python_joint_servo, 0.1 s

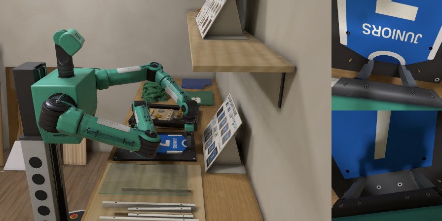R joints 70 -1 -89 104 73 -94 104, 368 144 25, -4 2 -100, 1 -100 -2, 110. L joints 93 29 -111 87 94 -71 -123, 638 148 24, -1 0 -100, -1 100 0, 64. Torso joints 600. Base. Camera 580 -1443 831, -4 93 -36, 100 4 -1
right.servo_j([1.223, -0.019, -1.559, 1.820, 1.267, -1.646, 1.816])
right.gripper.move(0.110)
left.servo_j([1.627, 0.510, -1.932, 1.519, 1.649, -1.247, -2.149])
left.gripper.move(0.064)
torso.move(0.600)
base.move(0.000, 0.000, 0.000)

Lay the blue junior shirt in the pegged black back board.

right.servo_j([1.225, -0.021, -1.563, 1.827, 1.258, -1.651, 1.827])
left.servo_j([1.633, 0.494, -1.949, 1.492, 1.683, -1.246, -2.173])
torso.move(0.598)
